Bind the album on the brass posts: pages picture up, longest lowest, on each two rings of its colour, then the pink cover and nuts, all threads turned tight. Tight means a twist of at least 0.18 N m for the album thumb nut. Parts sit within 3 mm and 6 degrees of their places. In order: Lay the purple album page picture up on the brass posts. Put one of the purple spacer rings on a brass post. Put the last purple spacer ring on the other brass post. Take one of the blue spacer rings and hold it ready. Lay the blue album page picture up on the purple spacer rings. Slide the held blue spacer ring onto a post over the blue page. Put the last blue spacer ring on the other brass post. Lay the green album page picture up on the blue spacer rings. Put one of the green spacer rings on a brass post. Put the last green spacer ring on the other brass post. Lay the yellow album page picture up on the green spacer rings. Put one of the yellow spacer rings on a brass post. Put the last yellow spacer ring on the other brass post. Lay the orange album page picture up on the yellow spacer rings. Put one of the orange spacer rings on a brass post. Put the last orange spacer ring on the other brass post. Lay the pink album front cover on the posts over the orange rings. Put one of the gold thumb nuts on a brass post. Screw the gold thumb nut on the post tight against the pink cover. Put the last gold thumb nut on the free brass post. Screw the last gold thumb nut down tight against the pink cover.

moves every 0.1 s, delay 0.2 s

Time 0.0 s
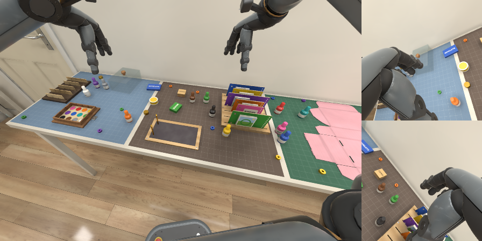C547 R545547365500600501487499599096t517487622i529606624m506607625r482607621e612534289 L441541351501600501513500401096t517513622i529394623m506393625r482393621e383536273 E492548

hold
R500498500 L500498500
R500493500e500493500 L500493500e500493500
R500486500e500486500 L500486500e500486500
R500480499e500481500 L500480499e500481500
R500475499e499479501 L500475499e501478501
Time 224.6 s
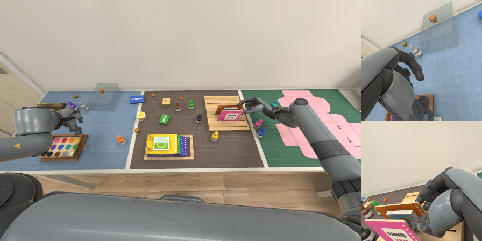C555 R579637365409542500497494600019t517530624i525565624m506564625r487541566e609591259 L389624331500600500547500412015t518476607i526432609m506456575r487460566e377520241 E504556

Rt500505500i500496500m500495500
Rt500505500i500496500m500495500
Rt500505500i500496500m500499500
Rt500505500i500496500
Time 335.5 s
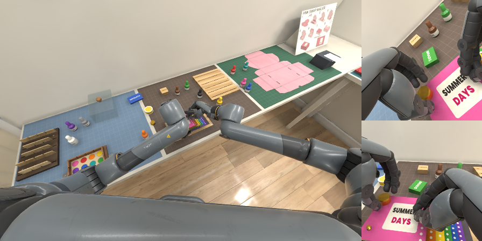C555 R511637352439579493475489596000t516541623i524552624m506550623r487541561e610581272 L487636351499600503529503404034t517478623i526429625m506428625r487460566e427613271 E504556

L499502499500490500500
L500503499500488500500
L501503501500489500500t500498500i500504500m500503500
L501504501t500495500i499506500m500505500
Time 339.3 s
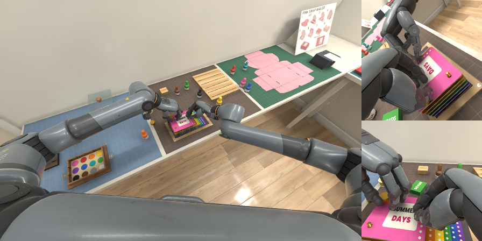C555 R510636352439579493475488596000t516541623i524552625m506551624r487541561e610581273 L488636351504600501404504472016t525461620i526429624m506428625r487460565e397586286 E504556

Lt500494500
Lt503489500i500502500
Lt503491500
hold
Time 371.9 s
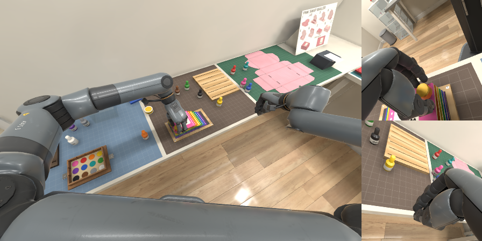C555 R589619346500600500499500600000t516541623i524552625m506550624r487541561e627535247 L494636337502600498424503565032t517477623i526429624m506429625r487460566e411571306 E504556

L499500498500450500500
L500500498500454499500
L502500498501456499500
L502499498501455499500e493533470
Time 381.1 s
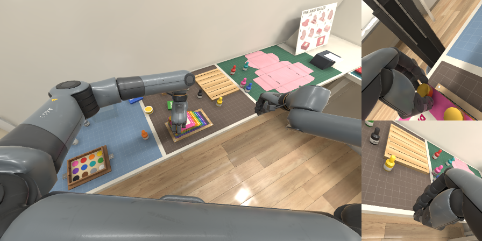C555 R589619346500600500499500600000t516541623i524552625m506550624r487541561e627535247 L495636337500600496496504600022t517472623i525433624m506434624r487458556e429567315 E504556

Lm500497500r500500506
L499500500500498500500r500501506
L499500500500488500500r500501505e490498498
L499499499500474500500r500501504
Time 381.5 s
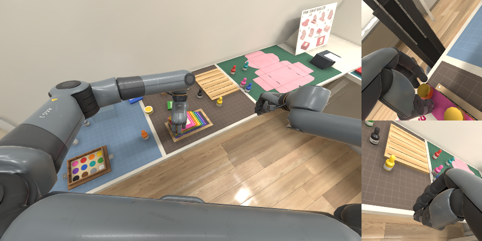C555 R589619346500600500499500600000t516541623i524552625m506550624r487541561e627535247 L495636337500600496496504600032t517477623i526428624m506429624r487459562e429566315 E504556

L499500499500461500500
L498500499500452500500e458500483
L498500500500448500500
L499500499500447500500
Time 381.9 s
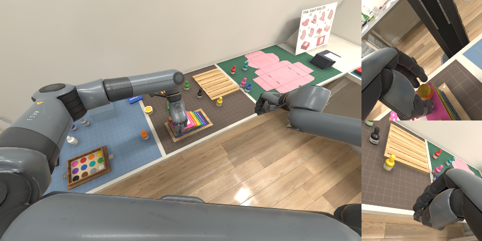C555 R589620346500600500499500600000t516541623i524552625m506550624r487541561e626535247 L495636337501600497454503589033t517478623i526428624m506429624r487460566e420567312 E504556

L499500499501447500500e458491474
L499500499501448500500
L500500499501453499500
L500500498501458499500
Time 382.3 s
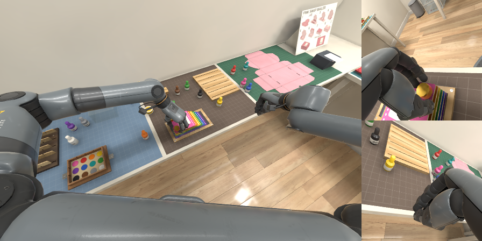C555 R589619346500600500499500600000t516541623i524552625m506550624r487541561e627535247 L494636338502600499405502530033t517478623i526428624m506429624r487460566e402564302 E504556

L501499498500461499500
L502499498501460499500
L502500499501458499500
L501500499501454500500
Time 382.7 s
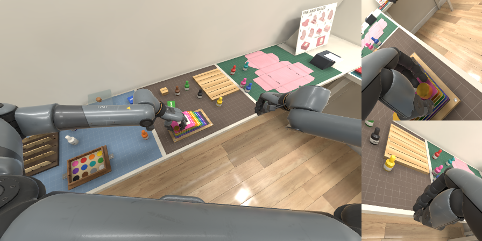C555 R589620346500600500499500600000t516541623i524552625m506550624r487541561e627535247 L494636337502600500405502469033t517478623i526428624m506429624r487460566e392564293 E504556

L501500499501450500500
L501499500502448500500
L501499501502447501500i500501500
L501500500501453501500t500494500i499507500m500506500
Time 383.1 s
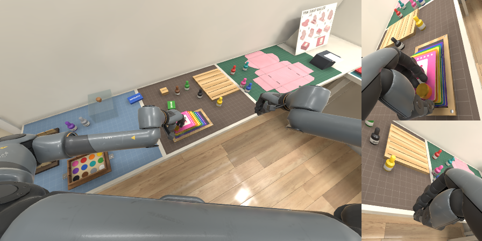C555 R589619346500600500499500600000t516541623i524552625m506550624r487541561e627535247 L494637336502600501439502421033t517478623i526428624m506429624r487460566e394582283 E504556

L501501500501463501500t500489500i499511500m500511500
L500501500501478501500t500500501i500501500m500499500e522515502
Lt501498499i500500499m500500499r500500499
Lt501493498i500502499m500502499r500500497
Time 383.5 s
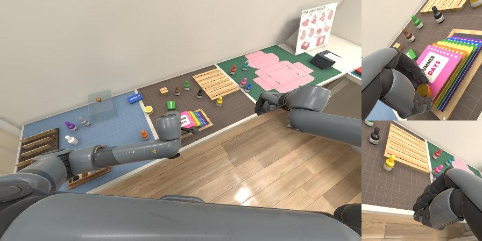C555 R589620346500600500499500600000t516541623i524552625m506550624r487541561e626535247 L494637336500600503505503400021t516472623i525434625m506435625r487460566e408600280 E504556

L500500500500501500500t501487497i499507499m500507499
L500500500500511500500t500493498i500505499m500503499r500500497
L499500500500524500500t501494499m500503499r500500497
L499500500500537500500r500500497
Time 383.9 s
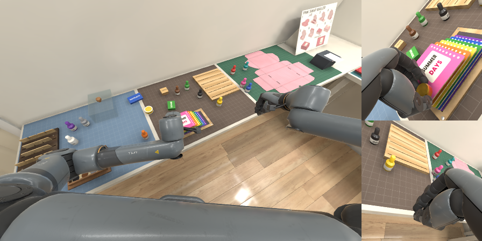C555 R589619346500600500499500600000t516541623i524552625m506550624r487541561e627535247 L494637336500600503506503400019t517470623i525434625m506435624r487460564e410600281 E504556

L499500500500546500500t501492498i500505499r500500497e463461504
L499500500500551500500t500491498m500503499r500500497
L499501500499552500500t500490498i500506499m500504499
L500500500499549499500r500499498
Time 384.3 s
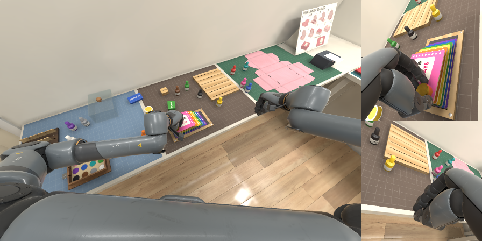C555 R589619346500600500499500600000t516541623i524552625m506550624r487541561e627535247 L494637337501600503459503409019t518470623i525434624m506435624r487460560e398590281 E504556

L500500501499544499500
L499500501499540499500
L499500501499539500500t501490497r500499499
L500501502499539500500
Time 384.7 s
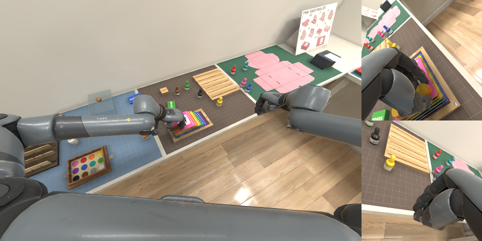C555 R589619346500600500499500600000t516541623i524552625m506550624r487541561e627535247 L494637337503600502406503465018t517470623i525435625m506435624r487459557e391569289 E504556

L500501501499541500500
L501500501500546500500
L501500500499550500500
L501500500499552500500
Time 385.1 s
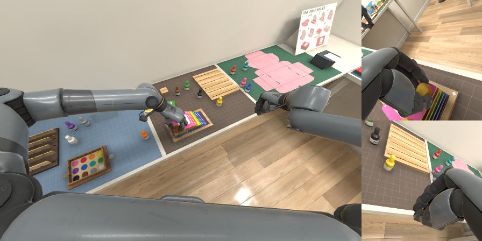C555 R589619346500600500499500600000t516541623i524552625m506550624r487541561e627535247 L494637338503600500403503523018t517470623i525434625m506435624r487458557e397559300 E504556

L502500500499553501500
L502500500500553501500e548502523
L501500499499549501500
L501500499499541501500
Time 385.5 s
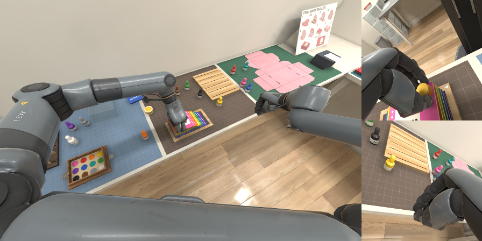C555 R589619346500600500499500600000t516541623i524552625m506550624r487541561e627535247 L495636337502600497446503584018t518470623i525434625m506435624r487458557e413564310 E504556

L501500499500530501500t499495499i500504499m500502499
L500499499500515501500t500499500i500501500m500501500
L500498499500505501500t500501500i500499500m500499500
Lt500501500i500498500m500498500
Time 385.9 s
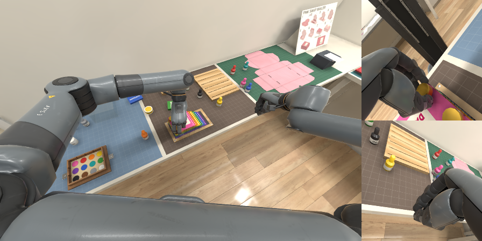C555 R589620346500600500499500600000t516541623i524552625m506550624r487541561e627535247 L495636337501600497495504600019t518470623i525434625m506435624r487458557e428564315 E504556

Lt500501500i500498500m500497500
Lt500502500i500497500m500497500
Lt499505500i500496500m500496500r500501503
Lt499506500r500501505
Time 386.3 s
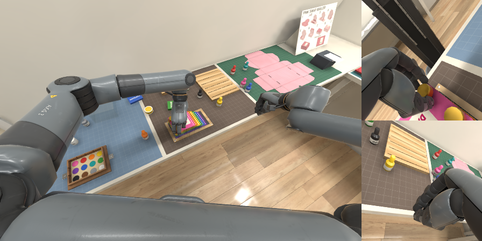C555 R589619346500600500499500600000t516541623i524552625m506550624r487541561e627535247 L495636337500600496497504600024t518473623i525432625m506433624r487458557e429564316 E504556

Lt499504500m500498500r500501505
L500500500500493500500m500499500r500501506
L499500500500481500500r500501505
L498500500500467500500m500499500e472499492
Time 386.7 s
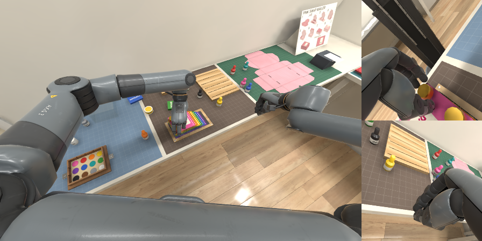C555 R589619346500600500499500600000t516541623i524552625m506550624r487541561e627535247 L495636337500600496496504600033t517478623i526428625m506429624r487459562e429564316 E504556

L498500499500456500500r500500502
L498500499500449500500
L498500499501447499500e453494477
L499499499501448499500
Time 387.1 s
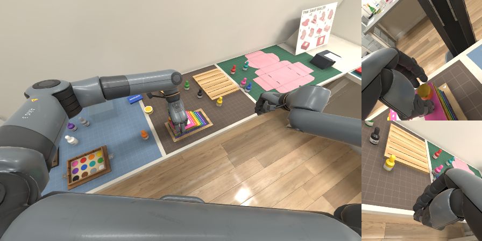C555 R589619346500600500499500600000t516541623i524552625m506550624r487541561e627535247 L495636337501600497446503584033t517478623i526428625m506428624r487460566e419564312 E504556

L499500499500449500500
L499500499500452500500
L500500499500458499500
L501500498501462499500
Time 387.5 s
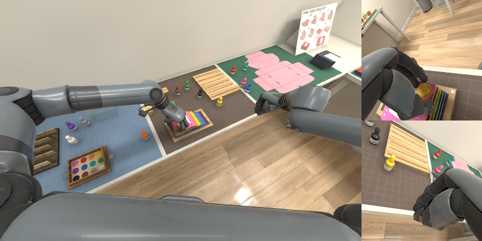C555 R589620346500600500499500600000t516541623i524552625m506550624r487541561e627535247 L494636338502600499405502531033t517478623i526428625m506428624r487460567e401561303 E504556

L501500498501463499500
L501500498501463499500
L501500498501462500500
L501500499501457500500
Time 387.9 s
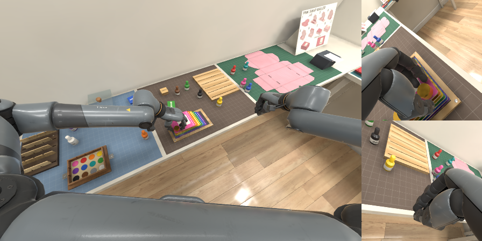C555 R589620346500600500499500600000t516541623i524552625m506550624r487541561e627535247 L494636337503600501406503467033t517478623i526428625m506428624r487460567e392561294 E504556

L501500500501451500500
L501500500501447500500e523550487
L501499500501447500500t500499500i500503499m500501500
L501500500502454501500t500493500i499509499m500507500
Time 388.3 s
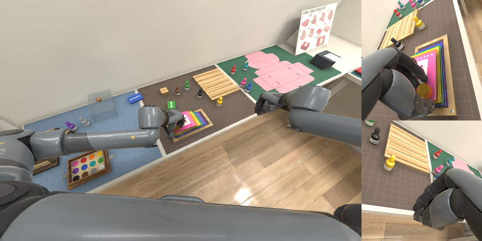C555 R589620346500600500499500600000t516541623i524552625m506550624r487541561e627535247 L494637337502600502446502416033t517478623i526428625m506428624r487460567e393580285 E504556

L501501500501463501500t500489500i499511500m500511500e534529502
L500502500501478501500t500496500i500501500m500501500r500500499
L500501499500492501500t500495498i500501499m500499499r500500497
L499501499t501494498m500500499
